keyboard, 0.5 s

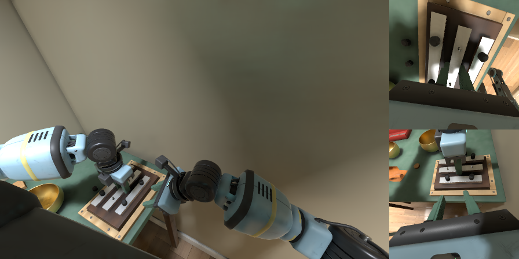R -128 467 251, -72 67 18, 24 0 97, 44. L -252 525 313, 0 100 -1, 90 0 -44, 23. Base. Camera 1429, 0 64 77, 100 0 0

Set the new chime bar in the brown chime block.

L> f1 z11
